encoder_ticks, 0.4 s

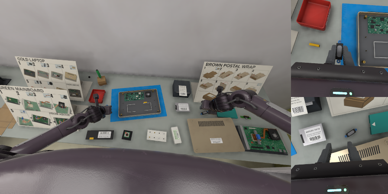R joints 40 64 -67 96 -47 -31 -70, 490 -330 136, 34 -3 -94, -10 -100 0, 40. L joints -5 52 -38 101 -3 -44 -110, 460 300 86, 57 9 -81, 16 -99 0, 17. Torso joints 917. Base. Camera 123 6 813, 52 5 -85, 9 -100 0
2498,2771,1282,3144,1510,1694,1253,40,1994,2645,1620,3199,2012,1551,799,17,917,0,0,2048

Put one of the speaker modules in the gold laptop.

2498,2772,1282,3145,1510,1694,1253,40,2109,2494,1551,3124,2057,1453,727,0,917,0,0,2048
